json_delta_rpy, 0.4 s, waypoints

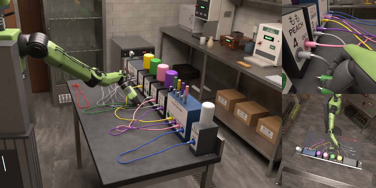R 300 -711 24, 7 -55 -83, -99 -10 -1, 3, tips 16 34 124, 16 59 125, 7 45 62, -10 43 55. Base. Camera -1289 -492 845, 90 -12 -42, -12 -99 4

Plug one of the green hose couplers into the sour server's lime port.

{"arm": {"position": {"x": -0.7, "y": -0.5, "z": -4.8}, "rotation": {"roll": 0.1, "pitch": 0.0, "yaw": 0.1}, "grip": 0.00, "thumb": {"thumb_x": 1.1, "thumb_y": 16.9, "thumb_z": -5.4}, "index": {"index_x": 2.5, "index_y": -15.7, "index_z": -5.2}, "middle": {"middle_x": -0.1, "middle_y": -0.2, "middle_z": 0.8}, "ring": {"ring_x": 0.0, "ring_y": -0.3, "ring_z": 0.1}}, "base": {"forward": 0.1, "left": 0.0, "turn_left": 0.0}}
